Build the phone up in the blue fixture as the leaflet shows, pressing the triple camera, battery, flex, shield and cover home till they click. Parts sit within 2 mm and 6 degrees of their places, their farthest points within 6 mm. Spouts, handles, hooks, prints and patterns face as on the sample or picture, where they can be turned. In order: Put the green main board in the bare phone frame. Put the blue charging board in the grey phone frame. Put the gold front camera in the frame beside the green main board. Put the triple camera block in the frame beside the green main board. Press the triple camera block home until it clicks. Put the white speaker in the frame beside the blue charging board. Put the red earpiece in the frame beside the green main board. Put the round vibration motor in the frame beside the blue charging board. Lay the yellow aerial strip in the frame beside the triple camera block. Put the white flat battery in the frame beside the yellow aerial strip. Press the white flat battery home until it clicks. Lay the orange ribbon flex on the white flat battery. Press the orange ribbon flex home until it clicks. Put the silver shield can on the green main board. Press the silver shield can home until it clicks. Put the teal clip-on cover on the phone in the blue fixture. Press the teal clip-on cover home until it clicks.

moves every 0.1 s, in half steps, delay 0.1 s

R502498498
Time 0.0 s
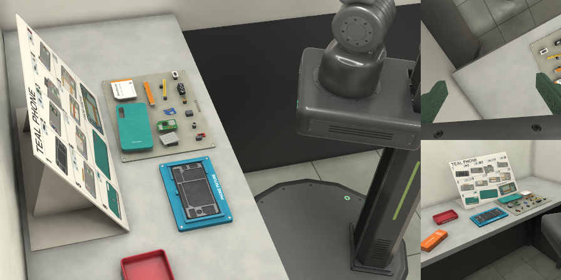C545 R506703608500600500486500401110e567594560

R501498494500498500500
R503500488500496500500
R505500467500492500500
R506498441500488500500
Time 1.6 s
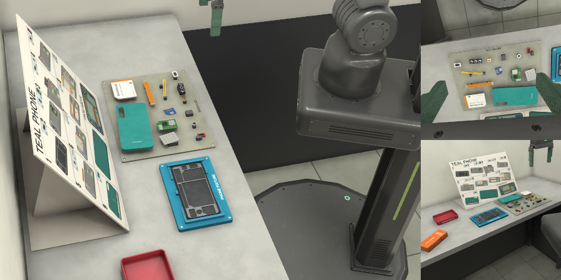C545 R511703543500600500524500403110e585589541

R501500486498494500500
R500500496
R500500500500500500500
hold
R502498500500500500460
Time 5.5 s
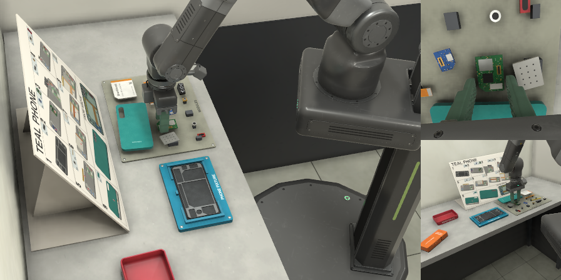C545 R486764521500600500526500403037e525621518

hold
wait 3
R502498502
R502498504
hold
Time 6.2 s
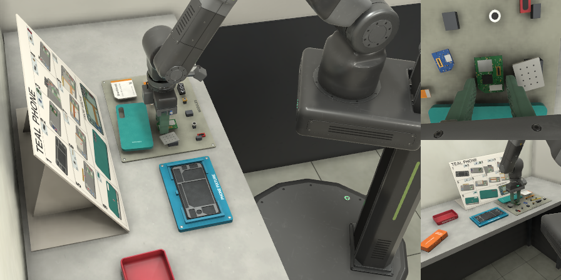C545 R486764521500600500526500404037e525622518

R502498502
hold
hold
R502498502500502500497
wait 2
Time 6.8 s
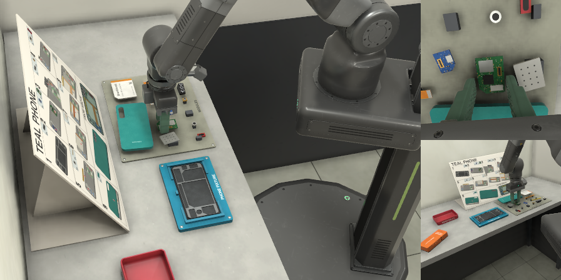C545 R486764521500600500525500403037e525621518

R502498500
R502498500500500502497
hold
R502500502500500500497
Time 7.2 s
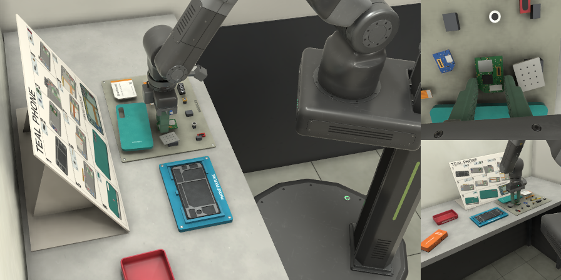C545 R486764521500600500525500403032e525621518

hold
hold
hold
R502490502
R502478500
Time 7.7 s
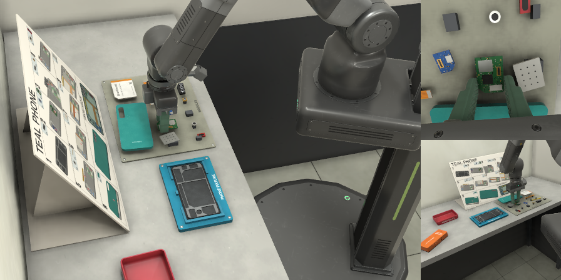C545 R486764521500600500525500403032e525621518

R507468491
R512466479498498500500
R523476453
R533490428500498500500
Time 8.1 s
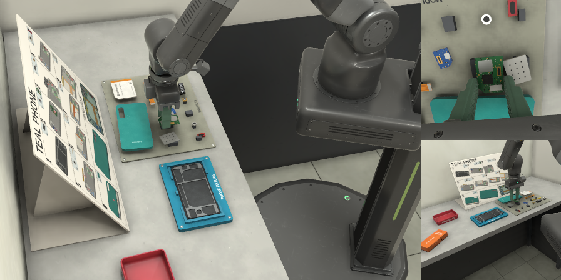C545 R489757516500600499526500403032e531616516

R539498412
R542498403500498500500
R544498403
R543498409498498500500
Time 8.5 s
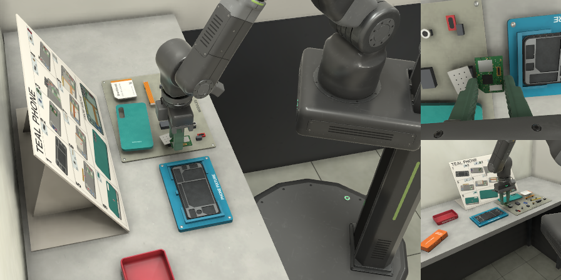C545 R497757498500600500527500404032e537616506

R535502426
R524508445
R513518471
R507524489
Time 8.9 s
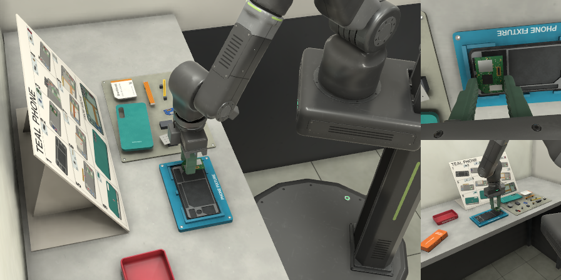C545 R503760482500600500528500404032e542618495

R502518500
R500510502
hold
R502500502
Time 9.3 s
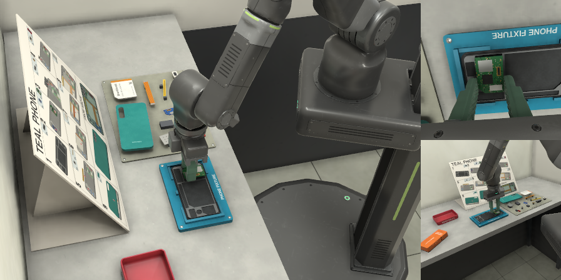C545 R503763482500600499528500404032e541620493

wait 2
R502502502500498500500
R502506502
R500508500502498500500
R500506500
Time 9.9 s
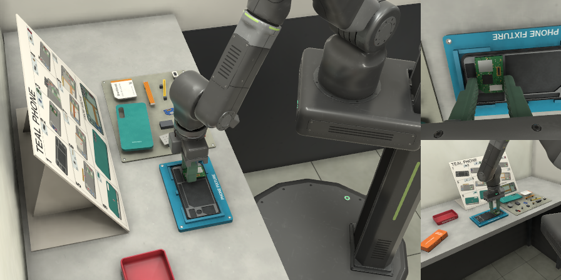C545 R503764482500600500529500404032e540621493

hold
R502500502
hold
hold
R502500502500500500504
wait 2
